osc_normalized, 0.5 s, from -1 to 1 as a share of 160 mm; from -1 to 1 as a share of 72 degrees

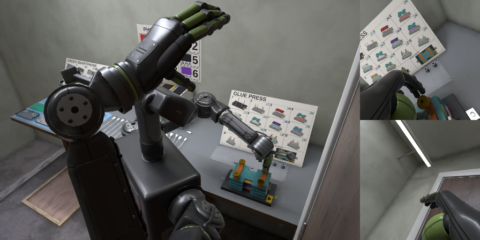R 55 -199 770, 91 15 -39, 39 4 92, 96, tips 15 -12 123, 21 106 124, 4 106 125, -13 107 122, -28 104 102. L 516 2 107, 1 0 -100, -83 -56 0, 32, tips 15 -23 124, 24 -70 125, 6 -70 125, -10 -40 67, -22 -39 60. Base. Camera -173 -555 920, 38 74 -55, 87 -49 -4

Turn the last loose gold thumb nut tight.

[0.003, -0.005, -0.001, 0.000, 0.000, 0.000, -1.00, 0.000, 0.000, 0.000, 0.000, 0.000, 0.000, 0.000, 0.000, 0.000, 0.000, 0.000, 0.000, 0.000, 0.000, 0.000, 0.000, -0.008, 0.000, 0.000, 0.000, 0.000, 0.35, 0.006, 0.004, 0.001, 0.000, 0.000, 0.000, 0.000, 0.000, 0.000, 0.000, 0.000, 0.000, 0.000, 0.000, 0.000, 0.000, 0.000, 0.000]
